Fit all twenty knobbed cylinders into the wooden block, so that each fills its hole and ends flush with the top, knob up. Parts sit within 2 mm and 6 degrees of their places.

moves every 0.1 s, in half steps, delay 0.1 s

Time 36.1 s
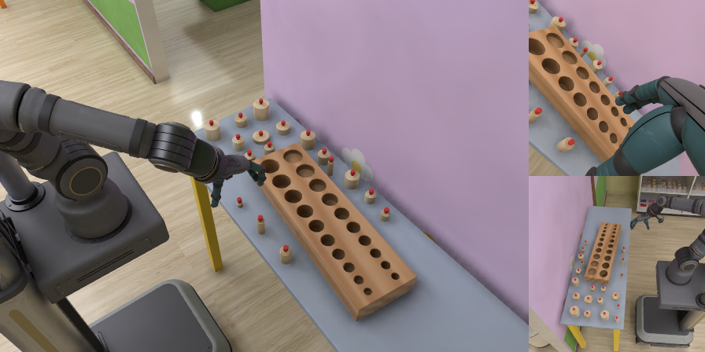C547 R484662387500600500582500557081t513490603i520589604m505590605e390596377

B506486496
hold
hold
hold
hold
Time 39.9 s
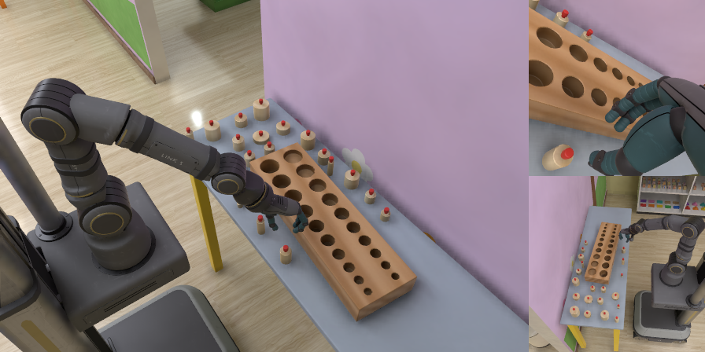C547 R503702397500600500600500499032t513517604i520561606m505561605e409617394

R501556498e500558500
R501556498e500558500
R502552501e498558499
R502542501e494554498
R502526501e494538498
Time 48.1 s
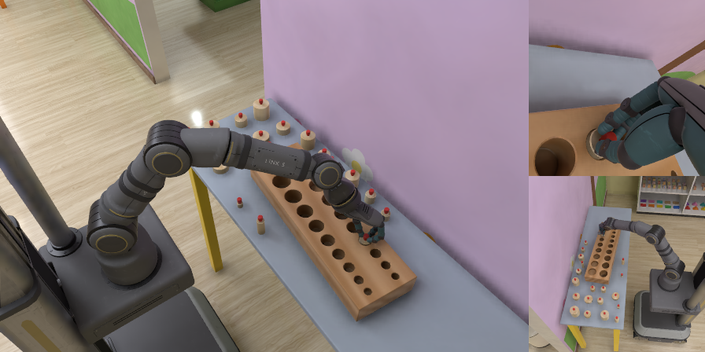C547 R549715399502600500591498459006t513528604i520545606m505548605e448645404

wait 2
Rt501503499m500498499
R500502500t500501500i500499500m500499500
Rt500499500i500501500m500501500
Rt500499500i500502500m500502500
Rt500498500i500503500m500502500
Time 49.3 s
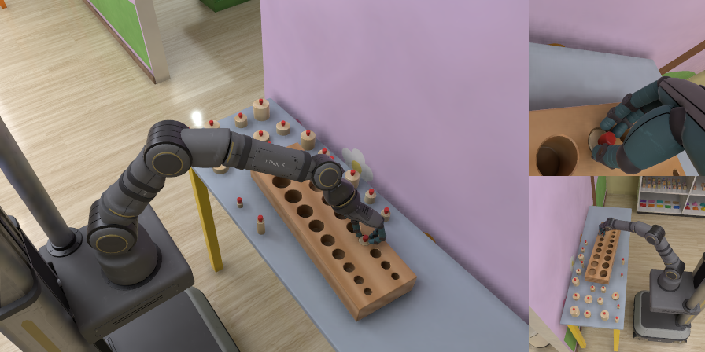C547 R549713399503600500591498459024t513519605i520555605m505558605e448645404

R515488564500474503500t500499500
R522498584500464503500
R525508600500458503500
R525512605500456503500
R526516608500454503500
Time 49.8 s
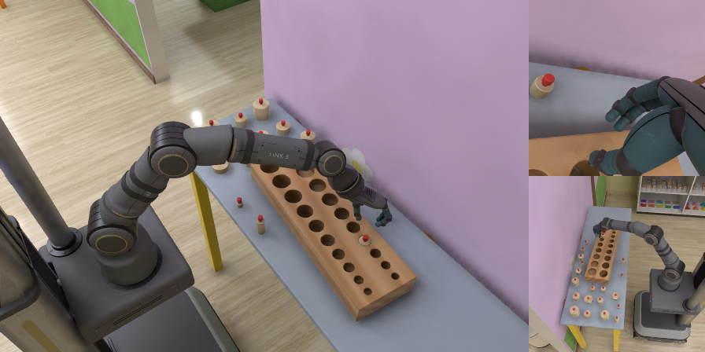C547 R553712413501600500598499478032t513517605i520562605m505562605e451648405

R526516611500454503500
R527520609500454500500
R525522605500456500500
R522526590501462498500
R516526569501470498500
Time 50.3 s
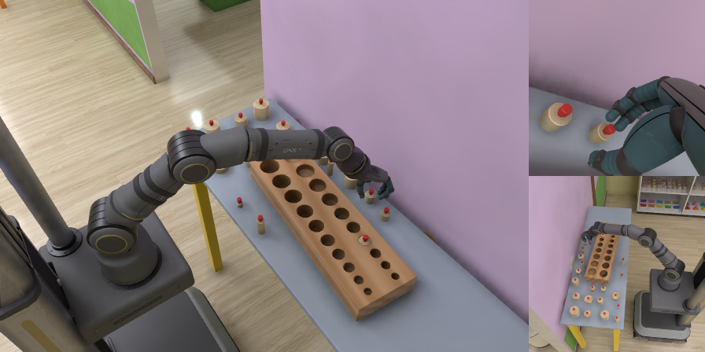C547 R558716434500600499600500509032t513517605i520562605m505562605e459657408

R510520544
hold
hold
hold
hold
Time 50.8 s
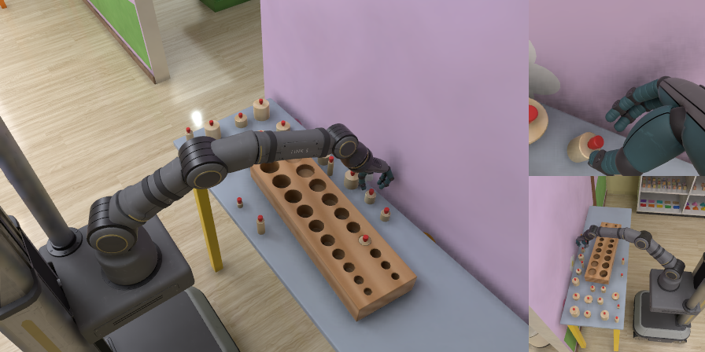C547 R560719442500600500598500519032t513517605i520562605m505562605e461661409

R500510497502500501500t500504500i500498500m500497500
R500520497t500506500i500496500m500495500
R500526497t500506500i500496500m500495500
R500526497t500505500i500496500m500495500
R500518497t500504500i500496500m500495500
Rt500504500i500496500m500495500
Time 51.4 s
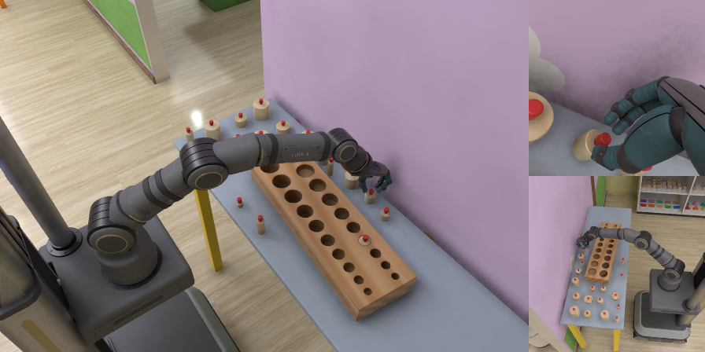C547 R560723442500600500598500519020t513524605i520557605m505555605e462662409

Rt500505500i500496500m500495500
R500500500t500505500i500496500m500495500
Rt499505500i500496500m500495500
Rt499505500i500496500m500495500
Rt500499500i500495500m500499500
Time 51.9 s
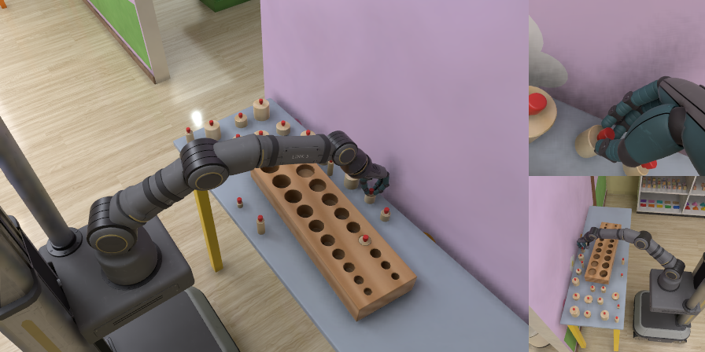C547 R560724441500600500598500519008t513530605i520551605m505548606e462662409

Rt500503499i499499500m500498499
R500496500t501506498
R500484500
R498464496t500507498i500498499m500497499
R493436487i500497499
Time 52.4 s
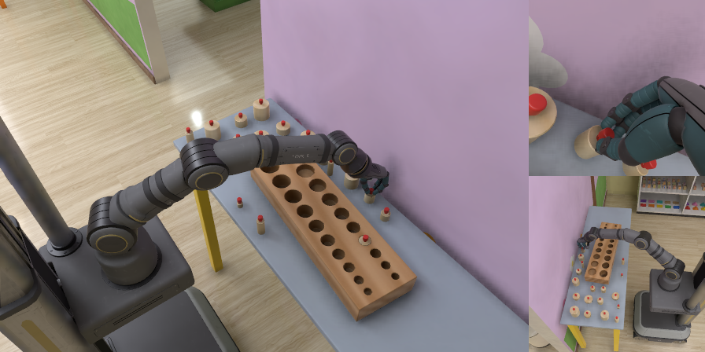C547 R560722441500600500598500519006t513531605i520551606m506548606e462661409

R484414469500502500500t500505499
R471408443500504500500
R459416420500508500500
R450434400499510502500e437428447
R443452389499510502500e432432445
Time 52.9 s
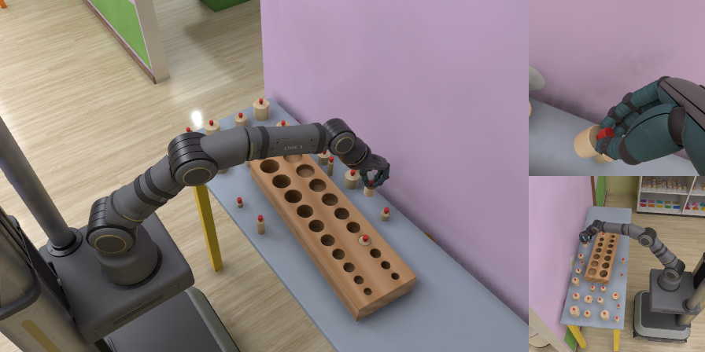C547 R555707433500600500599500516006t513531605i520551605m506547606e454650403

R438470383499510502500
R437480380500510500500
R436488379500512500500
R437492380499512502500
R439500381499512502500
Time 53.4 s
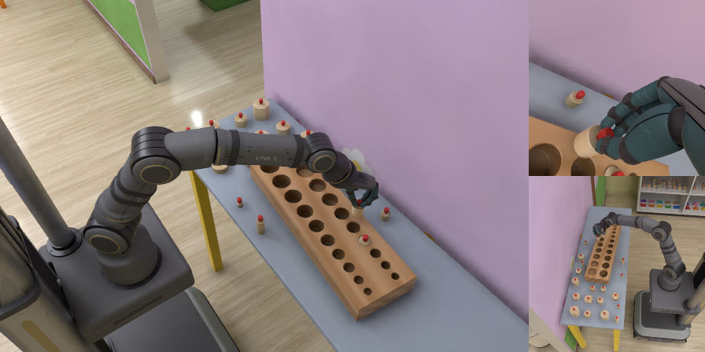C547 R543702410501600500600499509006t513531605i520551605m506547606e439639394

R443508389499510502500
R454522411
R466530437499506502500
R482526465
hold
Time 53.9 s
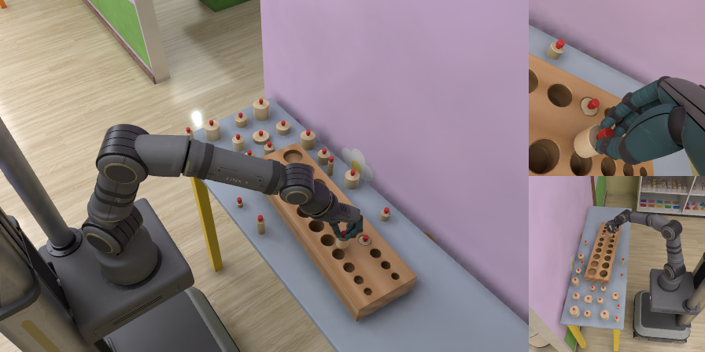C547 R533705392500600500600500503006t513531605i520551605m506547606e432636391

hold
hold
hold
R500504497503500497500
R498508493504500495500
R498512493
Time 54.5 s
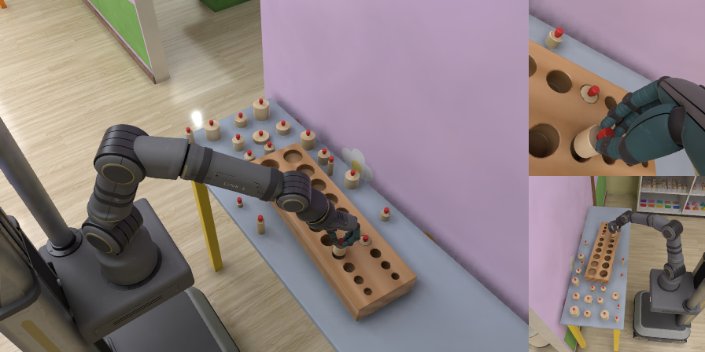C547 R533706390500600500600500503006t513531605i520551605m506547606e432636390

R498518496
R500524500
R502528501
R502532501
R500532500
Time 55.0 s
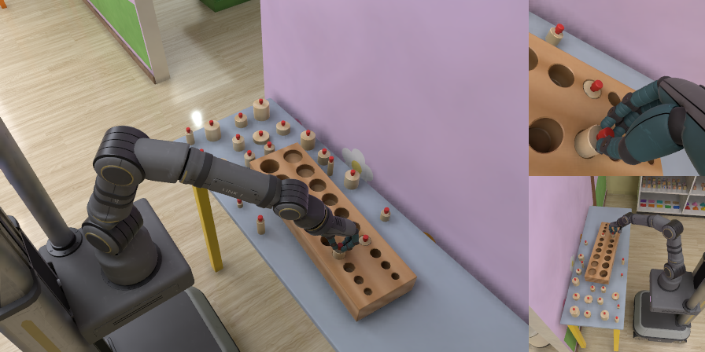C547 R532710389502600501600498503006t513531605i520551605m506547606e433636390

R500528500
R500520500
hold
hold
hold
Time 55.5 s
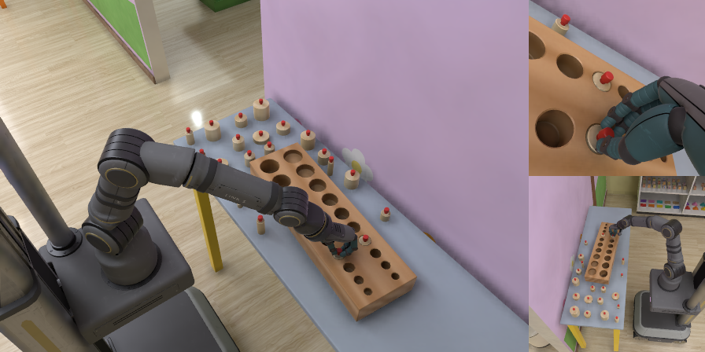C547 R532715389502600501600498503006t513531605i520551605m506547606e434637389

hold
R502502501t500503499i500499499m500499499
Rt500499500i500499500m500499500
Ri500501500m500501500
R500502500t500498500i500502500m500502500
Rt500498500i500503500m500503500
R500498500t500497500i500503500m500504500
R500486500t500492500i500508500m500509500
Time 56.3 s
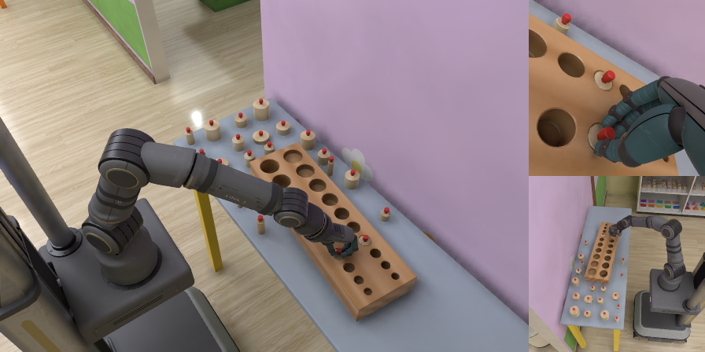C547 R532715389502600501600498503012t513527605i520554605m506550606e434637389

R503472503t500489500i500511500m500512500
R513462513i500507500m500509500
R527462530499498502500t500495499i500502500
R551474554499496502500
R571492575
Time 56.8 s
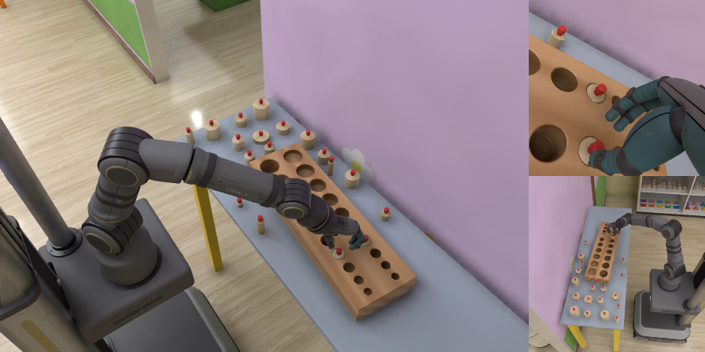C547 R536709393501600501600499503032t513517604i520562605m506562606e435637390

R584508591499496502500
R590518599499496502500
R592526603499494502500
R594530604
R592534600500494500500
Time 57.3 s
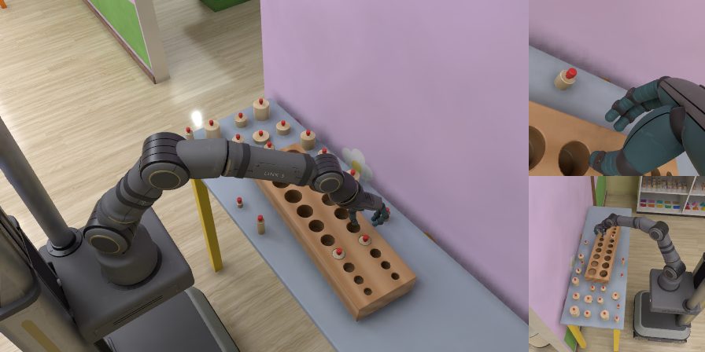C547 R553712411499600500600501507032t513517604i520562605m506562606e452648397

R587536596
R572536579
R555534560500498497500
R532524536500498497500
hold
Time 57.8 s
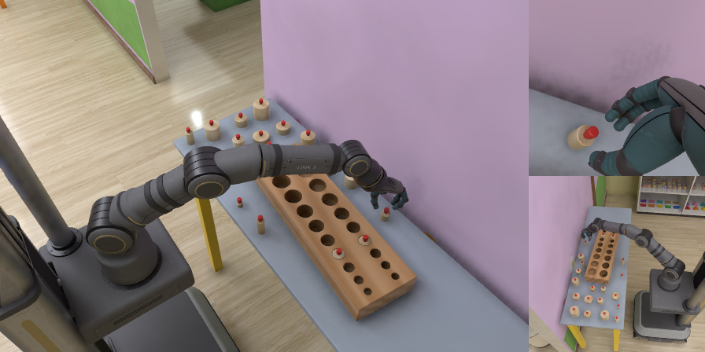C547 R567719426499600500600501509032t513517604i520562605m506562606e465665405

hold
hold
hold
R501510498t500502500i500497500m500496500
R501522498t500505500i500495500m500494500
R501530498i500495500
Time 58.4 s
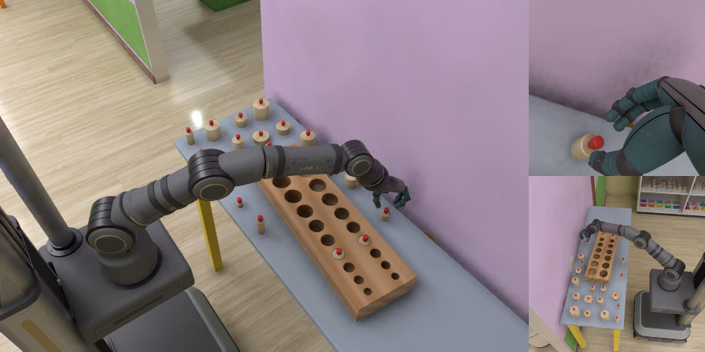C547 R567720427500600500600500509030t513518604i520560605m506560606e465666405

R501528498t500504500i500495500m500494500
R500518500t500503500i500495500m500494500
R500510500t500503501i500495500m500494500
Rt500504500i500494500m500494499
Rt500504500i500494500m500494500
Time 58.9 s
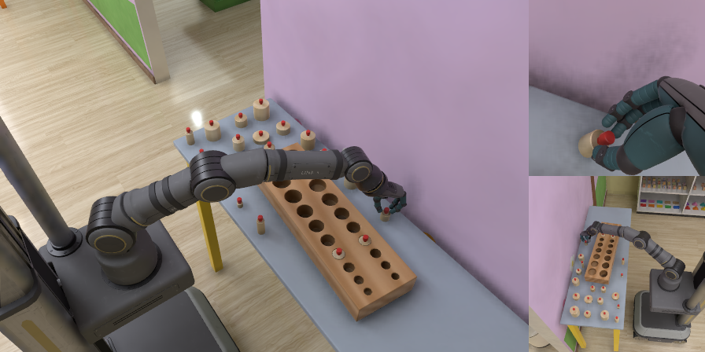C547 R568725427500600500600500509016t513523605i520553606m506551606e466667405

Rt500506500i499494500m500494500
Ri499494500m499494500
Rt499500500i500494500m499499499
Rt500505498i500498499m499497498
R500496500t500506498i499499499
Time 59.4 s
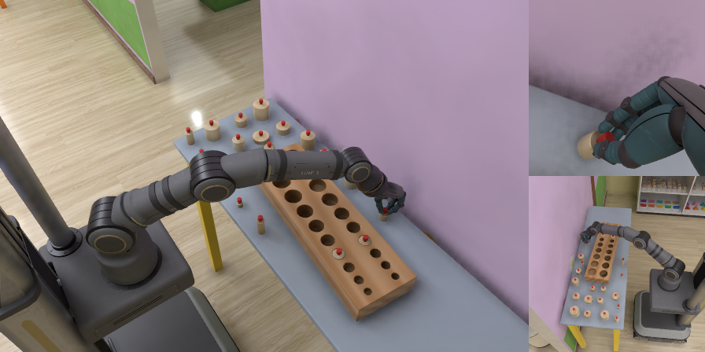C547 R568725427500600500600500509007t513526605i521545606m505546606e466667405

R498478499t500508498i499498498m500495498
R497454495i500499499m500495499
R489422481
R478400464500502500500
R461398437500506500500
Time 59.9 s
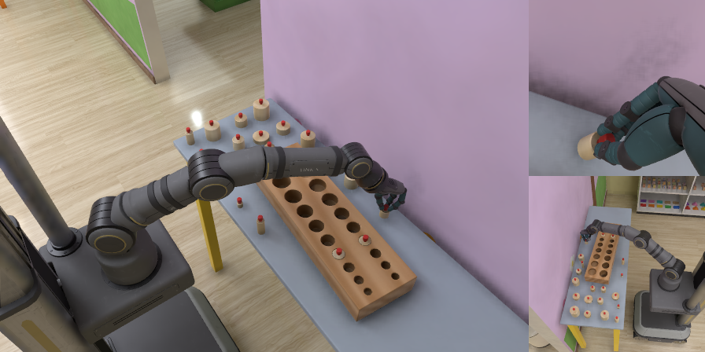C547 R567717425500600500600500509005t512526605i520543606m505545606e464663404

R444408414500508500500
R430432392500510500500e424410444
R422454380502510501500
R416474375500510503500
R417486374499510502500
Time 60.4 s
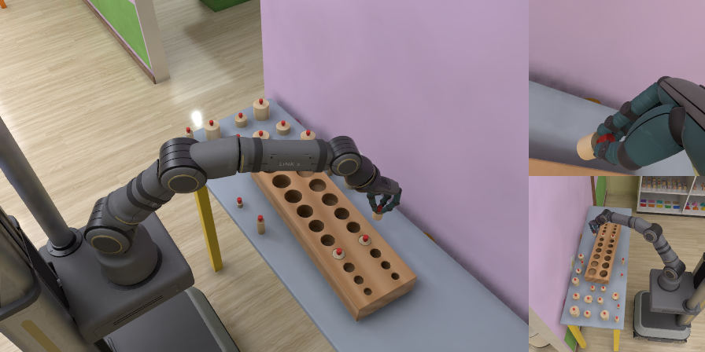C547 R555702407501600500600499504005t512526605i520543606m505545606e449646394

R417500377499510502500
R422512380499510502500
R436528404
R454538432499506502500
R476532463
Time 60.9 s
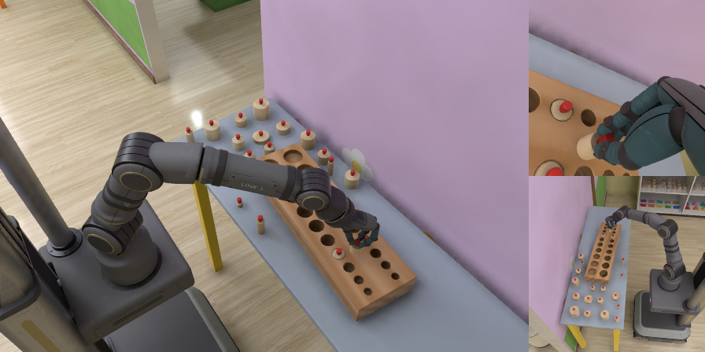C547 R540704385500600500600500498005t512526605i520543606m505545606e437639388

hold
hold
hold
hold
R503504503498500499500
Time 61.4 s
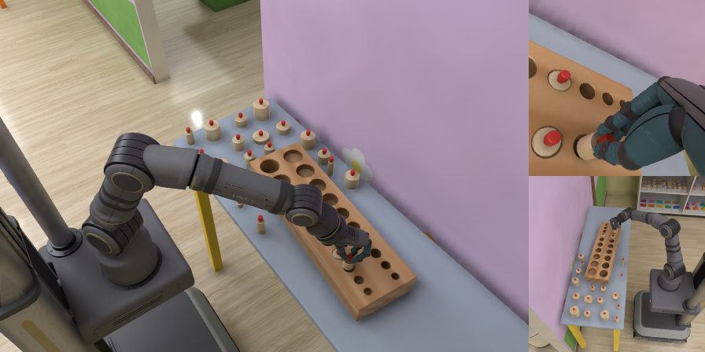C547 R538707381500600500600500496005t512526605i520543606m505545606e436639388

R507508503495500496500
R507514503
R505518504
R503522500
R500524500
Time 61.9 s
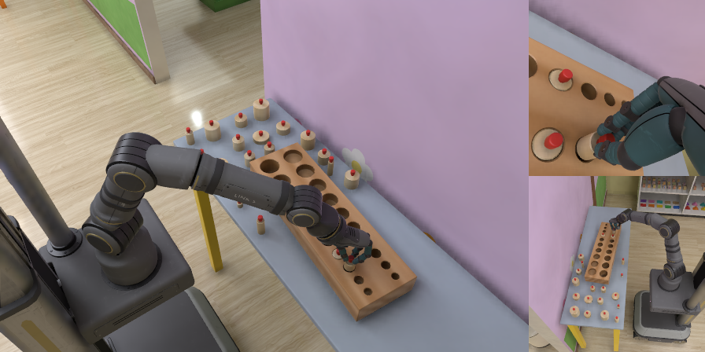C547 R538710382502600498600498496005t512526605i520543606m505545606e437639388

R500526500
R500526500
R500522500
R500518500
hold
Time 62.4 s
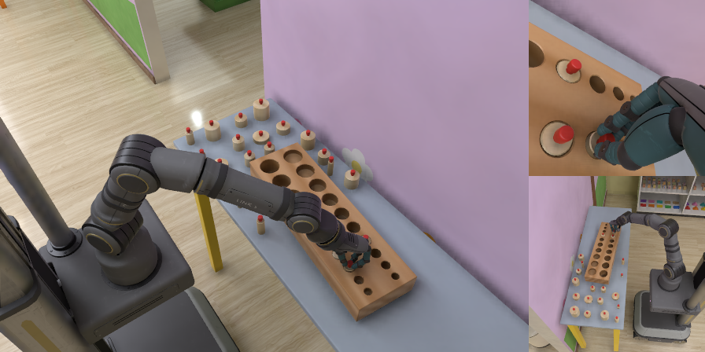C547 R538714381502600498600498496005t512526605i520543606m505545606e439640388

hold
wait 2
R502502501t501504499m500498499
Rt500499500m500499500
Ri500501500m500501500
Rt500499500i500502501m500502500
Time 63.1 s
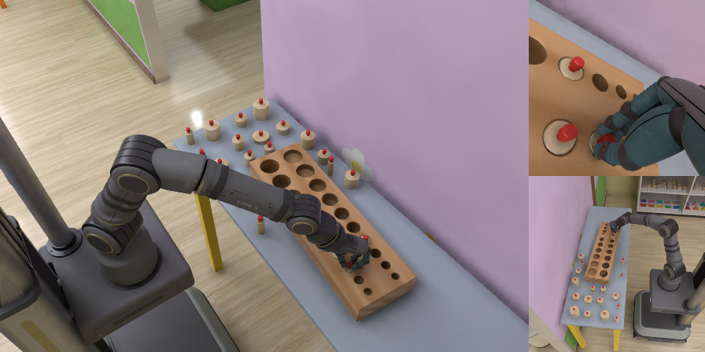C547 R538715382502600498600498496007t512524605i520543606m505545607e439640388

R500502500t500499500i500504501m500503500
R500500500t500498500i500507502m500503500
R500486500t500493499i500511500m500510499
R502472504t500489499i500515499m500514499
R504464521500498500500t500492499i500513498m500512499
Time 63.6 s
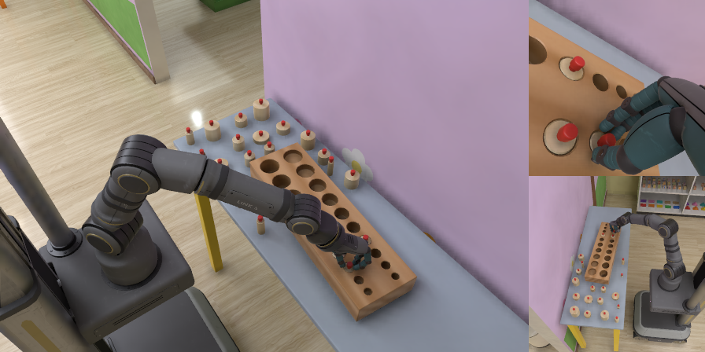C547 R538714382502600498600498496024t512518604i520554607m505555606e438640388

R508466545502494501500t500497500
R511474578502490501500t501501501
R514484607502486501500t501503500i500501500
R518494628502484501500
R520502637503482503500
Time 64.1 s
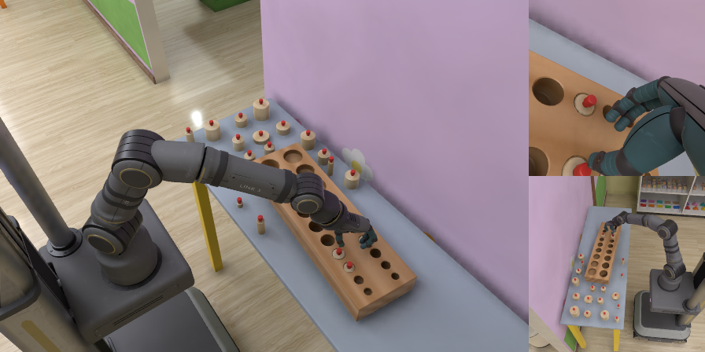C547 R541709396501600498600499503033t513517604i520562605m505562605e439639392

R521506640503482503500
R521510640503480503500
R519510642502482501500
R519510642500482500500
R519510642500482500500
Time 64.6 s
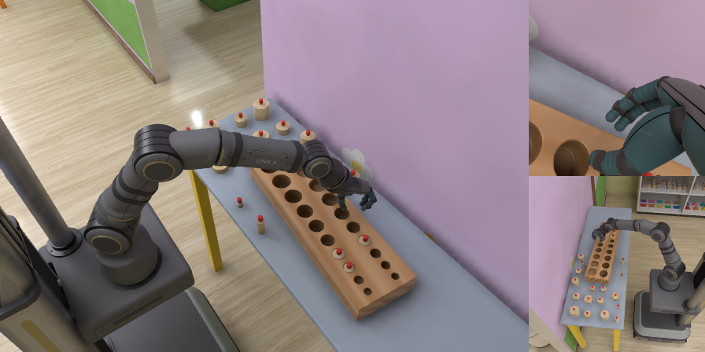C547 R545711424499600500599501515032t513517604i520562605m505562605e446644400

R519510639501482498500
R519512636501482498500
R518516630501482498500
R516520611500484500500
R512522584500488500500
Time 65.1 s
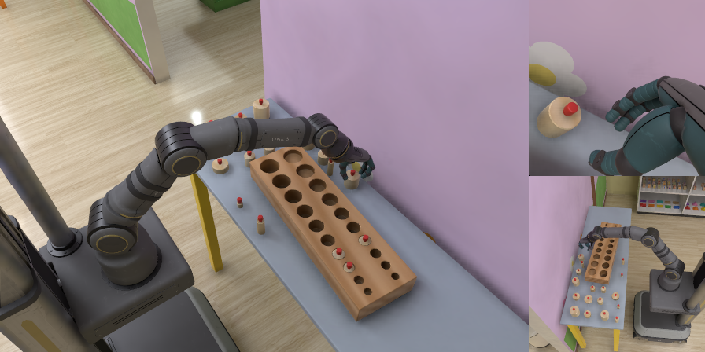C547 R549713450500600500596500527032t513517604i520562605m505562605e454652410

R507518552
R503510525
hold
hold
hold
R498510499t500502500i500497500m500497500
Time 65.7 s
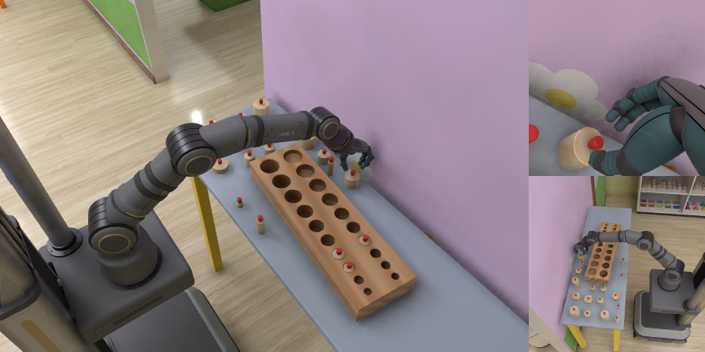C547 R550716456500600500595500530032t513517604i520562605m505562605e456655413

R500520497t500504500i500495500m500495500
R500528497i500495500m500495500
R501526498t500504500i500495500m500495500
R500520500t500503500i500495500m500495500
Rt500503500i500495500m500495500
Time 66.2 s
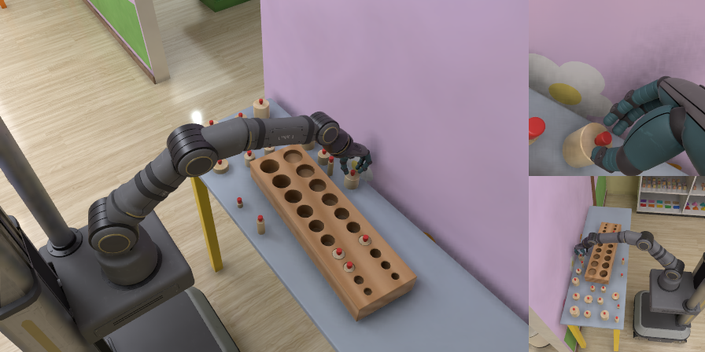C547 R550720456500600500595500530020t513522604i520555605m505555605e456656413

R500504500t499503500i500495500m500495500
Rt499503500i500495500m500495500
Rt500504500i500495500m500495500
Rt500504500i500494500m500495500
Rt500504500i500494500m500494500
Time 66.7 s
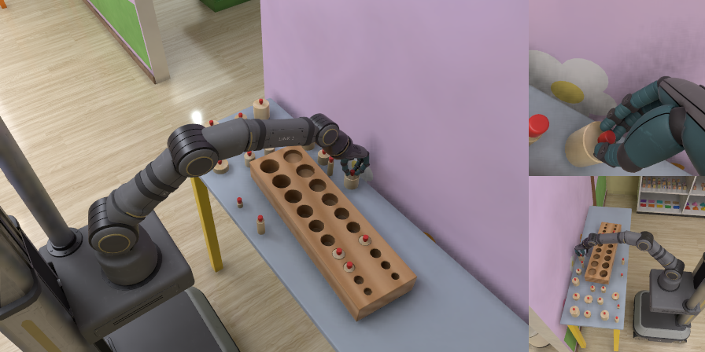C547 R550721456500600500595500530009t513526604i520548606m505548606e457656413

Rt500499500i500494499m500499499
Rt500504499i499498499m500498499
Rt501507498m500498498
R500496500t501508498i499499499
R498482499t501506499m500498499
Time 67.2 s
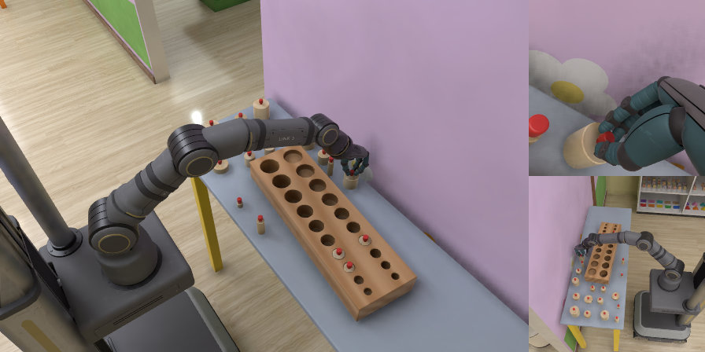C547 R550721456500600500595500530006t513527604i520546606m506546605e457656413

R498460496i500497499
R489432486
R476410473i499496499
R454402452
R436410433
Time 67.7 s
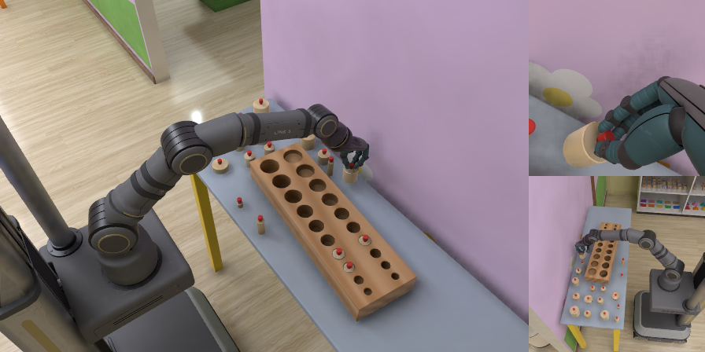C547 R547708453500600500595500530006t513527605i520546606m506546605e452650410

R420432417
R410452407t501506498m500497499
R404470402t501507498
R402482398
R403496401
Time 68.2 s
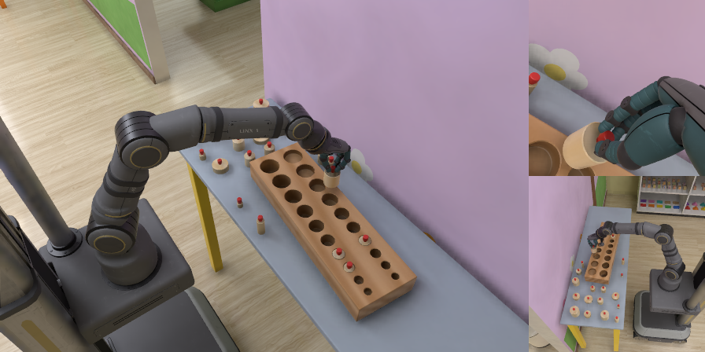C547 R530698436501600500595499530006t513528604i520546606m506546605e432636401

R409508406
R427524425
R450534447
R473532470
hold
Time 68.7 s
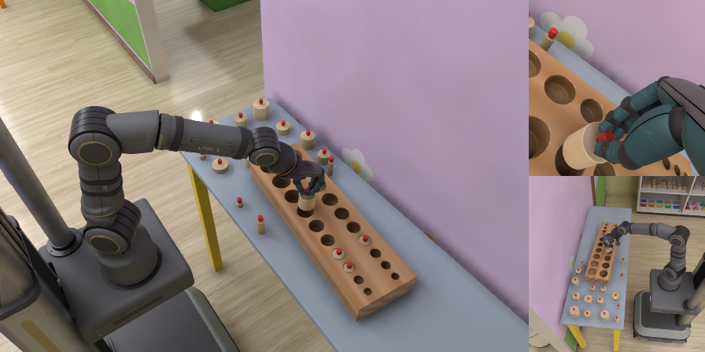C547 R516702422500600500595500530006t513528604i520546606m506546605e418632399

hold
hold
hold
R503502500501500498500
R504504498503500497500
R504510498
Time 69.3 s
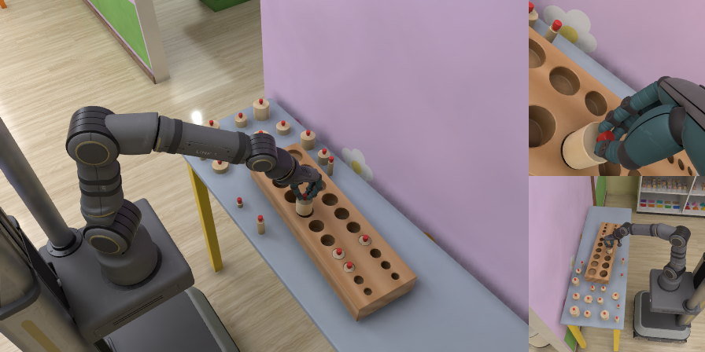C547 R515704422501600500595499530006t513528604i520546606m506546605e418632399

R503514500
hold
R500508500
hold
hold
